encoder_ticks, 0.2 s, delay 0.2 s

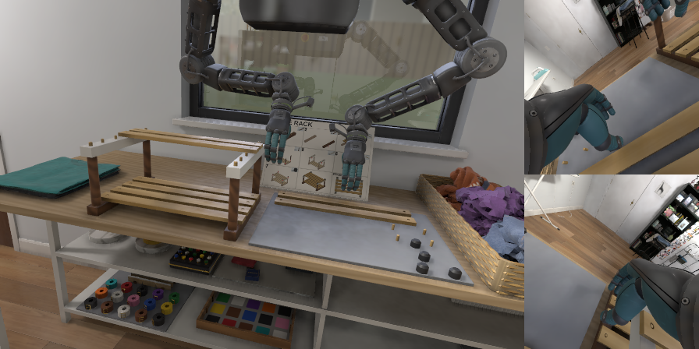R joints -26 23 -70 118 -54 -77 77, 120 3 203, 1 0 -100, 100 -1 1, 43, tips 15 18 125, 21 76 126, 4 76 125, -12 77 122. L joints -8 57 -99 114 -55 -73 119, 34 211 121, 0 0 -100, -100 2 0, 43, tips 15 -17 124, 21 -76 125, 4 -76 125, -12 -76 122. Torso joints 709. Base. Camera 988 116 426, -94 -17 -31, -21 98 8
1747,2306,1251,3389,1437,1169,2919,43,15,18,125,21,76,126,4,76,125,-12,77,122,1958,2695,927,3343,1417,1217,3402,43,15,-17,124,21,-76,125,4,-76,125,-12,-76,122,709,0,0,2048

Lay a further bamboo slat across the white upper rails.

1728,2223,1196,3173,1341,1209,3068,43,15,17,125,21,76,126,4,76,125,-12,77,122,1956,2746,916,3252,1359,1284,3535,43,15,-17,124,21,-76,125,4,-76,125,-12,-75,121,709,0,0,2048
